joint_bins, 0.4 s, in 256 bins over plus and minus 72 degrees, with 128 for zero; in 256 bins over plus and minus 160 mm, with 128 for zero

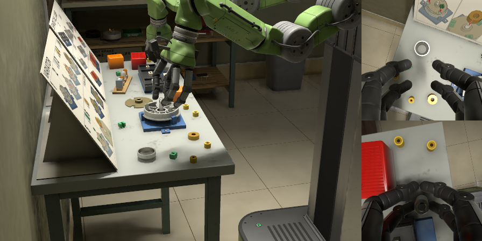R joints 15 -13 74 37 121 117 -48, 490 -390 52, -5 -33 -94, -99 14 0, 0, tips 18 -11 143, 18 5 142, -18 17 146, -18 -18 146. L joints 12 -5 57 70 131 129 -130, 571 310 151, 32 11 -94, 32 -95 0, 30, tips 18 23 147, 18 -23 147, -18 -23 147, -18 23 147. Torso joints 760. Base. Camera 743 1464 605, -16 -90 -40, -98 18 -1

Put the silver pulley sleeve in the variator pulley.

125 125 144 123 127 139 97 0 128 144 121 128 106 117 128 107 116 128 150 116 128 128 128 128 128 128 128 61 128 128 128 128 128 128 128 128 128 128 128 128 128 128 128 128
